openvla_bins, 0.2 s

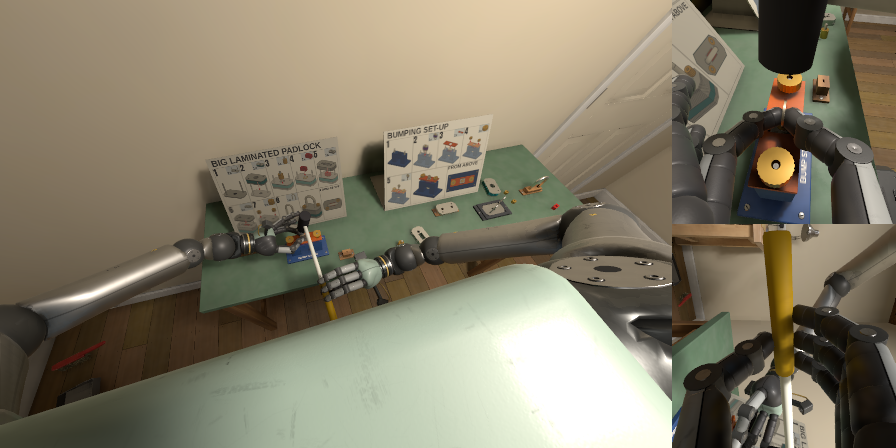R -22 167 572, -92 32 -21, 5 -44 -90, 12, tips 0 -16 145, 23 14 146, 0 14 146, -23 13 146. L -116 43 728, 87 -9 49, 34 83 -45, 0, tips 0 7 144, 23 -78 146, 0 -6 146, -23 -78 145. Base. Head -16 58. Camera 1600, 0 -52 -85

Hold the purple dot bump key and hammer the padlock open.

128 128 128 128 128 128 0 128 128 128 128 128 128 128 128 128 128 128 128 128 128 128 128 128 128 0 128 128 128 128 128 128 128 128 128 128 128 128 128 128 128 128 128
